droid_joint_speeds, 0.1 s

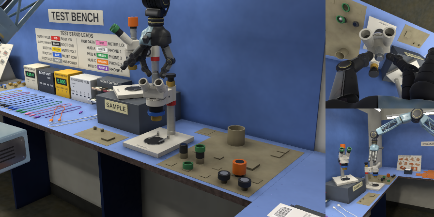R joints 8 42 14 76 -8 62 -94, 858 21 305, 2 5 -100, -17 98 4, 35, tips 0 -30 175, 30 125 157, 0 28 178, -30 125 157. Torso joints 623. Base. Camera -322 -855 599, 78 56 -29, 58 -82 -2

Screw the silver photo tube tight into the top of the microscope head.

[0.22, 0.05, 0.39, 0.00, -0.35, 0.05, -1.57, 0.77, 0.000, 0.000, 0.000, 0.000, 0.000, 0.000, 0.000, 0.000, 0.000, 0.000, 0.000, 0.000, 0.000, 0.000, 0.000, 0.00]
